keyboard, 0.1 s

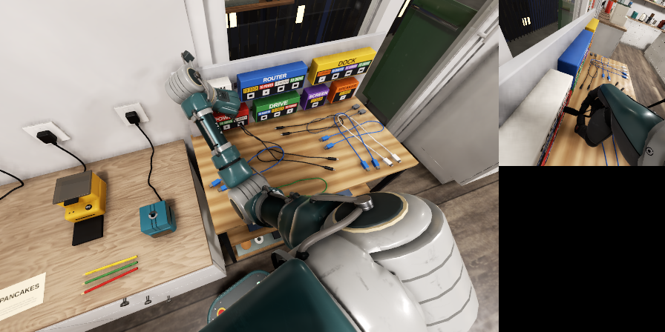R -77 487 533, -10 94 34, 97 1 26, 0, tips 18 37 108, 20 53 109, 7 44 64, -10 42 57, -22 42 52. Base. Head -34 57. Camera 664, 0 84 54, 100 0 0

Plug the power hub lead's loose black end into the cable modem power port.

> s1 z7 thumb 0 -3 2 index 0 3 1 middle 0 -2 2 ring 0 -2 4 little 0 0 4
